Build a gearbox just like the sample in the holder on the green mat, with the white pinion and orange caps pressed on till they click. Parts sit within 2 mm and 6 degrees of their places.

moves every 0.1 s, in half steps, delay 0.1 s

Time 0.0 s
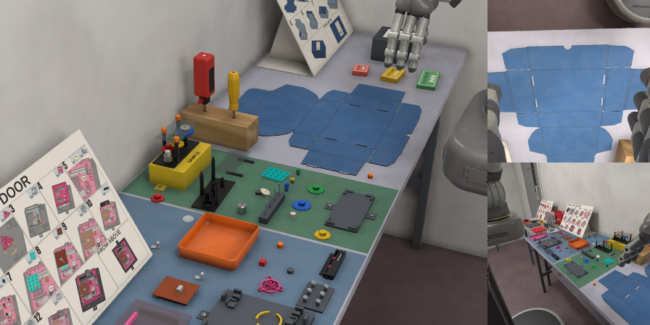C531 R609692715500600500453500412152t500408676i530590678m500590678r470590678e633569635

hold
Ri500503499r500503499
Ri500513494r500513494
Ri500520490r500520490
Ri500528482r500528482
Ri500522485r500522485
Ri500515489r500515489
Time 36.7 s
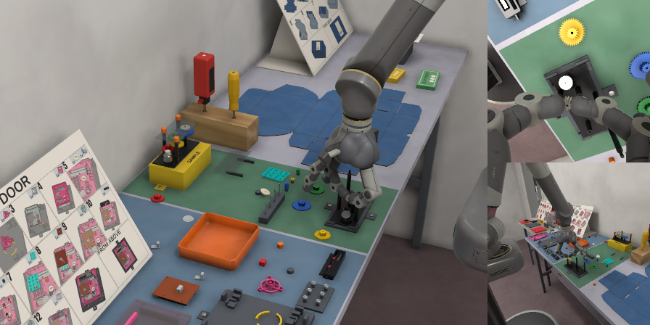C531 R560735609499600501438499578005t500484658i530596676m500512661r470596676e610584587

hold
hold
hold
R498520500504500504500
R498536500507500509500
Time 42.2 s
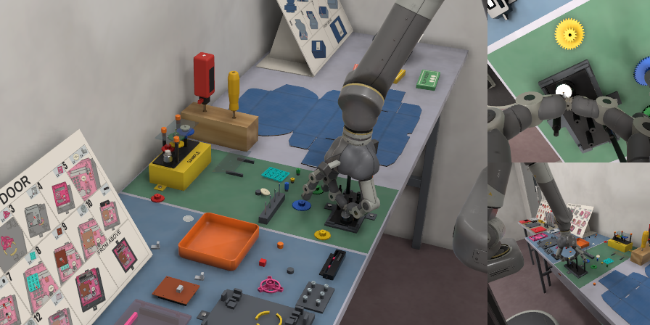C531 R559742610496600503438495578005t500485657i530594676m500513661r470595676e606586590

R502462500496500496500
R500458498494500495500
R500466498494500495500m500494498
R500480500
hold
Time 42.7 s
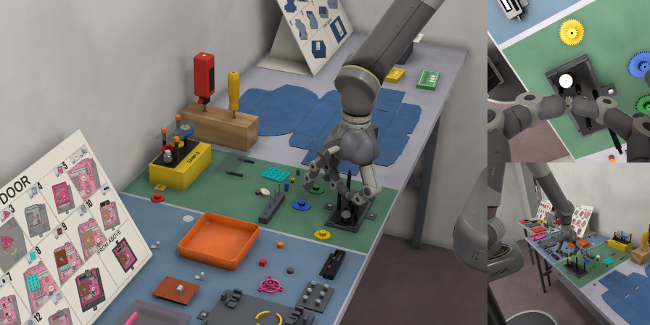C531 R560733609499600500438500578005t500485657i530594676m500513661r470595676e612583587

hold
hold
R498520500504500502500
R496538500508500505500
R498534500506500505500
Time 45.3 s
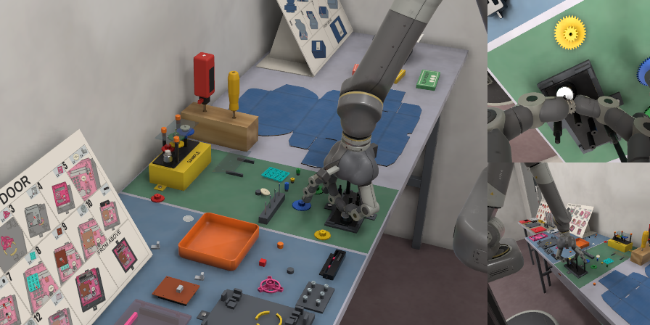C531 R560744610500600507438494579003t500488653i530595676m500515662r470595676e602587589

R500508502492500505500
R500508502503500506500
R500508500t500500503m500491495
R500508500502500502500
hold
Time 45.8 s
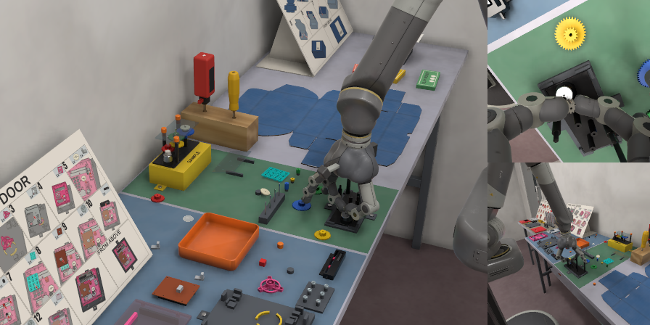C531 R559744610497600503438495578003t500488654i530595676m500514662r470595676e605587592

hold
R500512502
R500514502
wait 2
R500508500
R500502500
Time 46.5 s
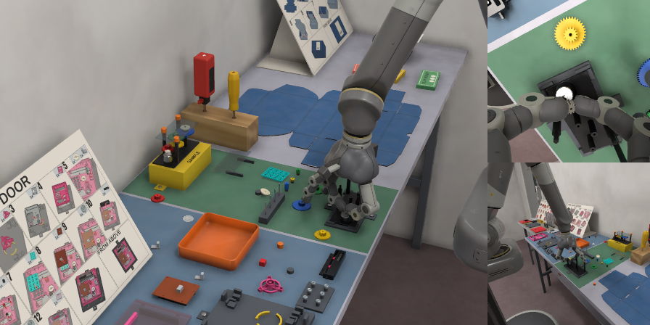C531 R559744610496600504438495578003t500487653i530595676m500514662r470595676e604587592

R500496502
R500492500
R500494500
Rt500503499
hold
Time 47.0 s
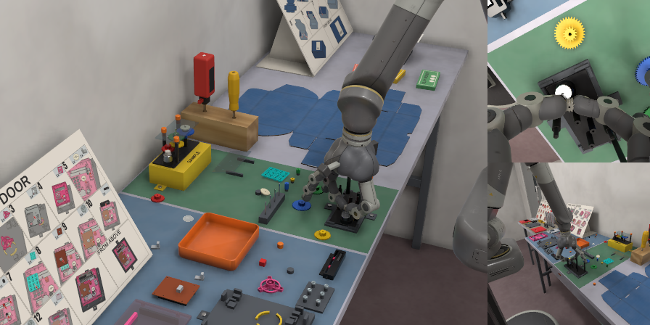C531 R560743610497600504438495579005t500485657i530595676m500514662r470595676e606587591

hold
R500498500
hold
R500498500m500492496
hold
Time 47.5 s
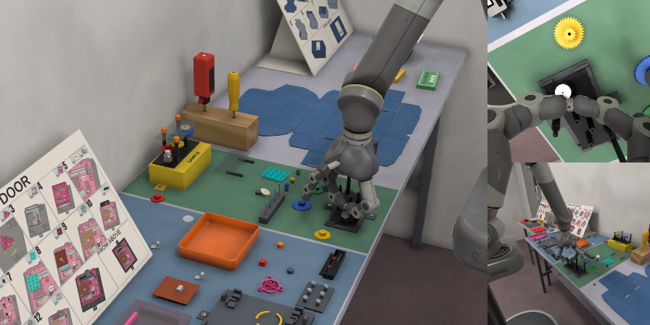C531 R559743610497600504438495578005t500485657i530595676m500514662r470595676e606587591

hold
hold
R500482498496500498500
R500462498494500495500t500504498m500493497
R502458500496500496500
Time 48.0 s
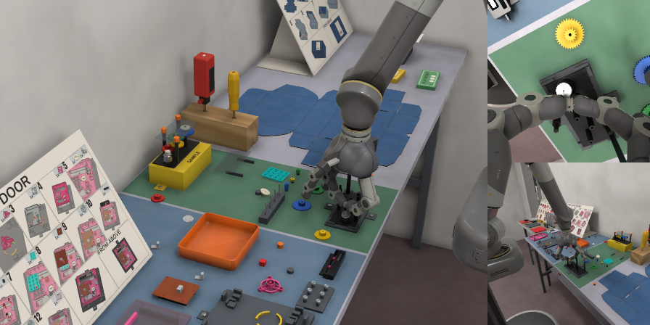C531 R559740610498600502438497579005t500485657i530595676m500514662r470595676e607586591

R502466498496500496500
R500480498496500498500
hold
hold
hold
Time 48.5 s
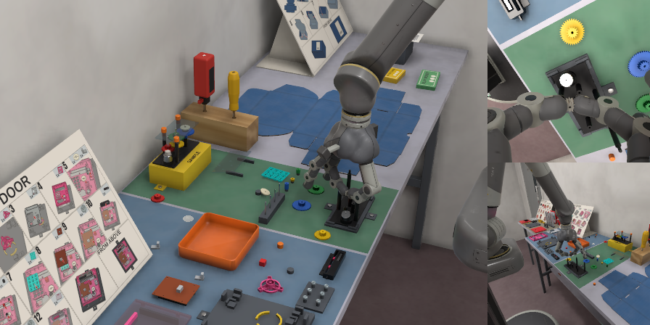C531 R560733609500600500438500579005t500486656i530595676m500514662r470595676e612583587

R496520498506500505500
R494536495511500507500
R496534498507500507500
R500520500504500504500
R502514502
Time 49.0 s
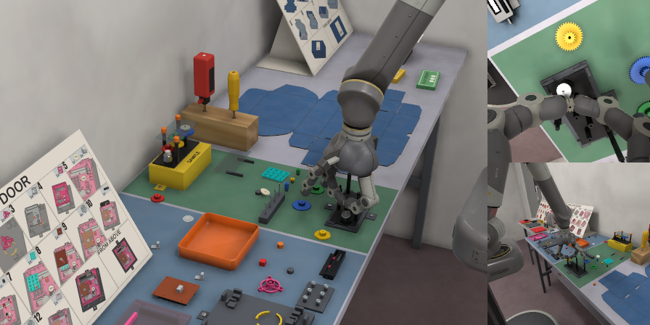C531 R559740609496600505438494578005t500486656i530595676m500514662r470595676e608585588

R502512502
hold
hold
hold
R500504500
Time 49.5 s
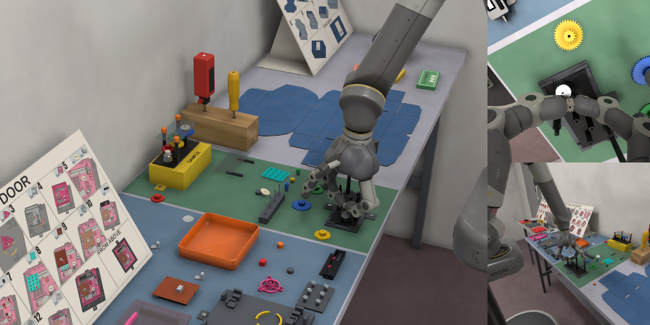C531 R559741609495600505438493578005t500486656i530595676m500514662r470595676e607586589

R500510500
R500512500498500498500
R500512500
R498512502
R498512502498500500500
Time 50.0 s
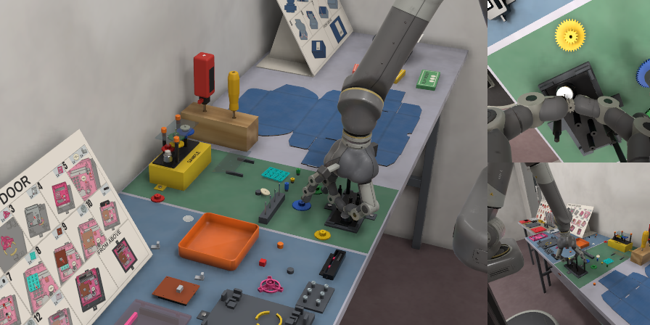C531 R559744609496600504438494579004t500487654i530595676m500515662r470595676e604587591

R498512502493500505500
R498510502493498509500
R498508502504500504500
R498508500512500497500e474498472
R496506498511500489500
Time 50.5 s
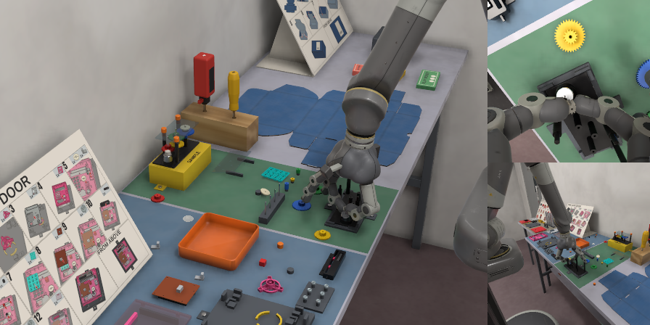C531 R559744609493600504438493578003t500488652i530595676m500515663r470595676e606587592

R494506499504502482500
R496508502493500489500
R496508502486498501500
R500508504493500505500
R500508502503500506500
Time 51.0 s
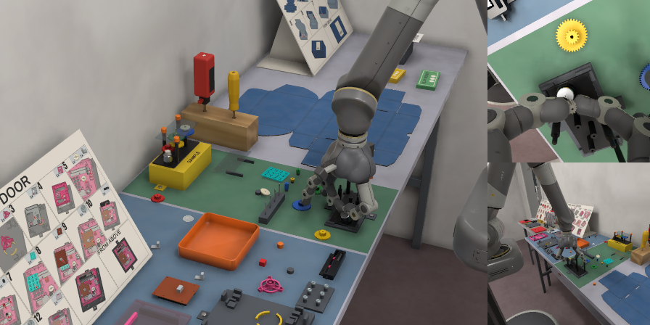C531 R559744610499600502438498578003t500488652i530595676m500515663r470595676e604588593

Rt500500503m500491495
R498508500502500502500
hold
hold
R500510500
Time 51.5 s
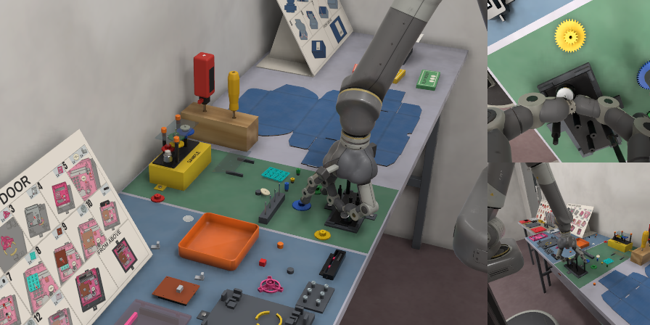C531 R559744609497600504438495578003t500488652i530595676m500515662r470595676e604588592

R500514500
hold
Rt500499505m500490495
R498512502
hold
hold
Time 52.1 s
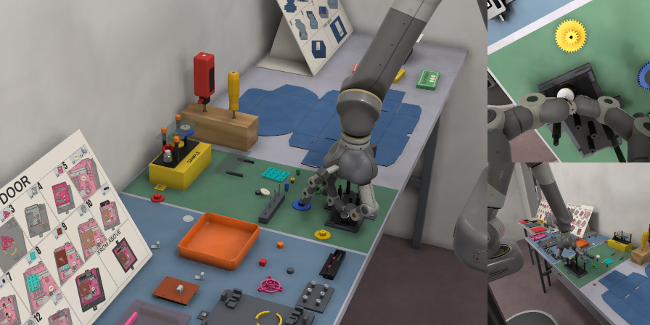C531 R559744609497600504438495578003t500488651i530595676m500515662r470595676e604588592

R498506502
R498500502
R500496500
R500494500
hold
Rt500502499m500492495
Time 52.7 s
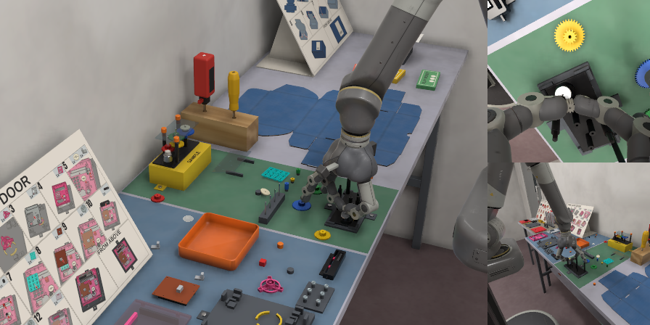C531 R559743610497600504438495578004t500486656i530595676m500514662r470595676e605587591

hold
hold
R500504500t500502500m500496498
R500508500t500500501m500500501
Rt500498501m500501500
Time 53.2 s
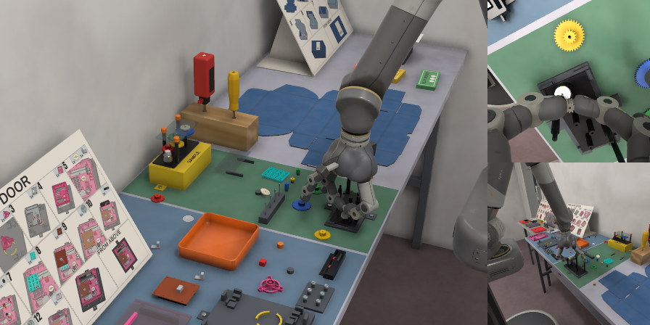C531 R559743610497600504438495578005t500486655i530595676m500514662r470595676e605587591

R500506500t500496501m500502499
Rt500495502m500503499
Rm500502499
Rt500495503
Rt500495504
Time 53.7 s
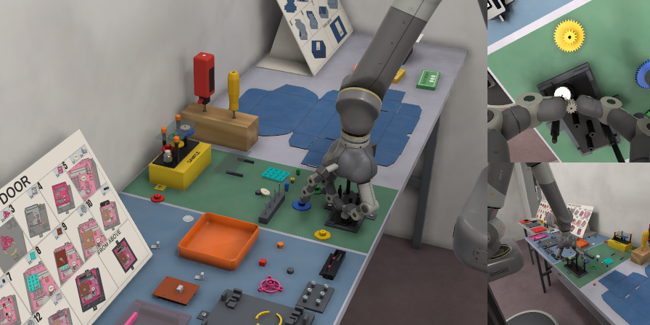C531 R559744610497600504438495578010t500485654i530595676m500518662r470595676e604587591

Rt500494504
Rt500494504
Rt500493505
hold
Rt500493505
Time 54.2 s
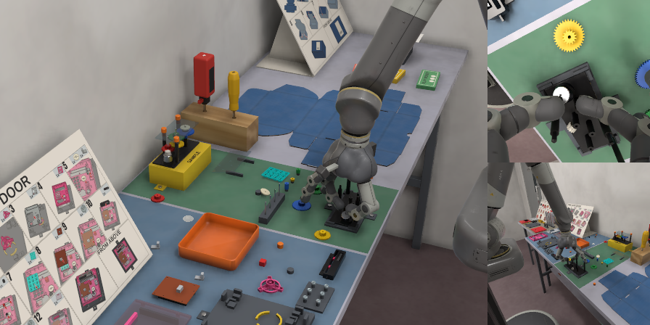C531 R559744610497600504438495578011t500483654i530595676m500518662r470595676e604587591

Rt500493505
Rt500493506
hold
hold
hold
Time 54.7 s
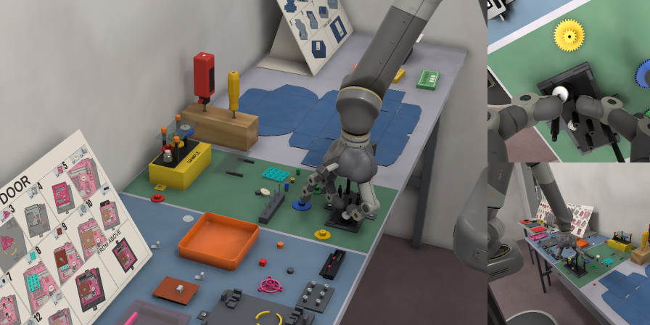C531 R559743610497600504438495578014t500481655i530595676m500518662r470595676e605587591

Rt500495506
R498498500t500495506m500501500
R496476502
R483454513500500502500
R455446530500498502500t500503498i500512494m500501499r500512494
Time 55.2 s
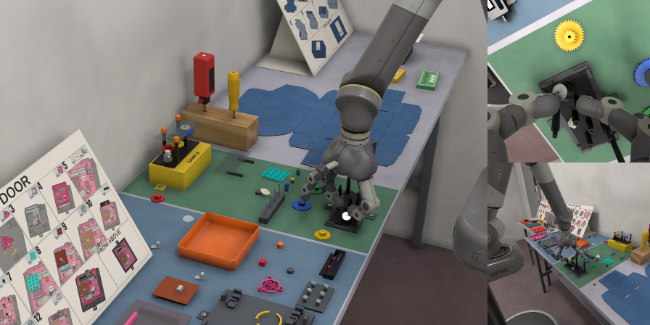C531 R558741610497600504438495578018t500477660i530595676m500519662r470595676e607586590

R425458550502496502500t500504497i500517491m500500499r500519489
R406488562502496502500i500517490m500499499r500520488
R402510568502496504500i500516489m500499499r500516489
R406518566502496504500t500501499i500514489m500499499r500513491
R417514555502496504500i500511491m500499499r500509493
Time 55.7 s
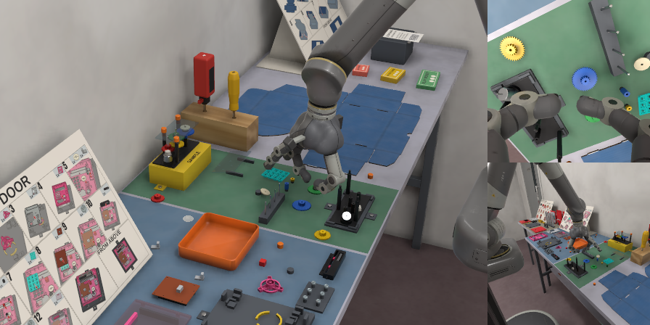C531 R538734623495600505436493576015t500480658i530613666m500519661r470615665e602590596

R438510541502498504500i500507494r500506495
R462506527
R483504513
hold
hold
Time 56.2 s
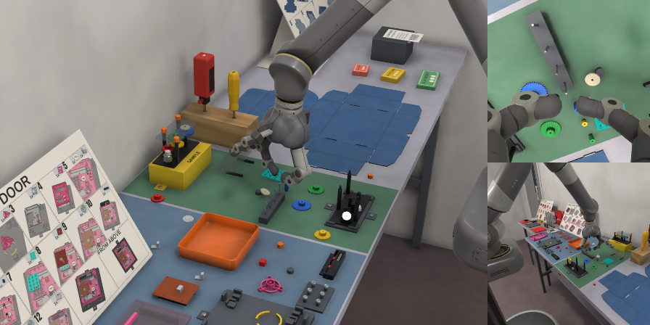C531 R524737633493600505435492575014t500480658i530624657m500518660r470624657e594598603

R500516498500500498500
R498534498501500494500
R496536498501500494500i500501500
R498528498
R502514500
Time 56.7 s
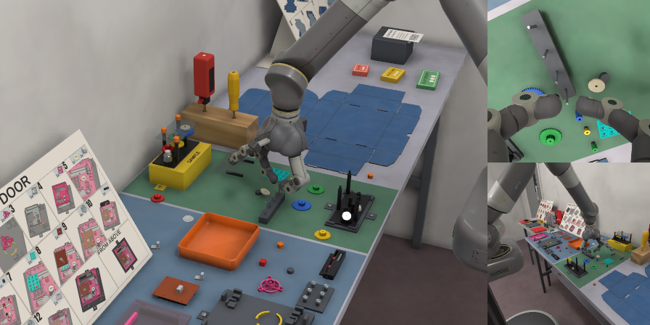C531 R523742633496600505434494575014t500480658i530624657m500518660r470624657e590601605

hold
hold
Rt500504500m500496500
Rt500505500m500495500
Rm500495500
Rt500504500m500495500
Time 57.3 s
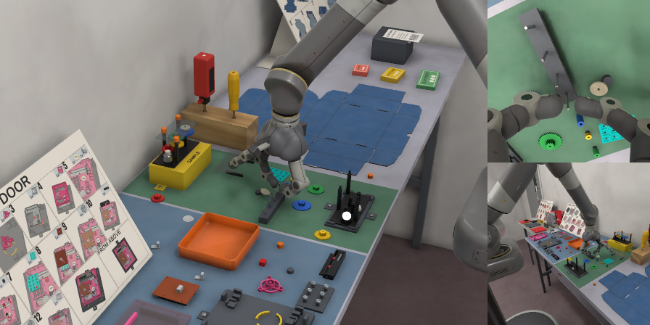C531 R524744633496600505434493575008t500483658i530625657m500514660r470624657e589602605

Rt500504500m500495500
Rm500495500
Rt500504500m500495500
Rt500501499i500499501m500497498r500499501
Rt500504497i500496503m500492495r500494505
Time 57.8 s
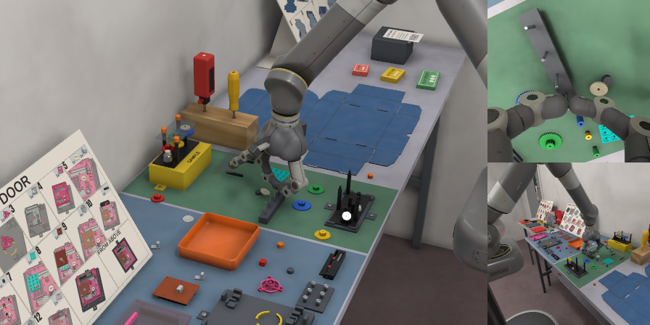C531 R524744633496600505434493575000t500487658i530625657m500510661r470624657e589602605

Rt500506495i500492507m500487491r500493506
R500496500t500507495r500493506e505500507
R502476498500496500500t500508495i500492506m500486492r500492506
R512456497500488500500i500492506m500487493r500492506
R535452489500466500500i500492506r500492506
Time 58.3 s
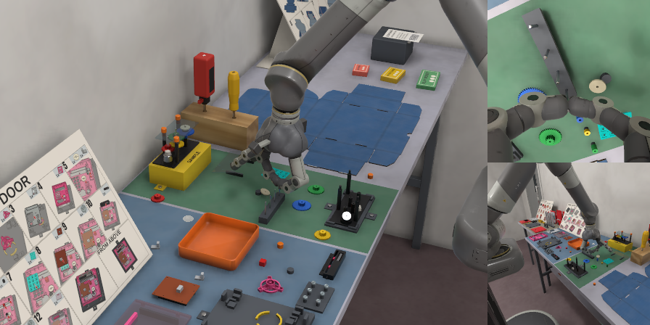C531 R524740632496600505432493573000t500488657i530615665m500508659r470615665e590601605

R560460485500442500500i500492505r500492505
R574466482498428500500i500493505r500492505
R578468479498424500500i500496502
R578468477500422500500i500496502r500494503
R578468479500422500500i500500499r500495503
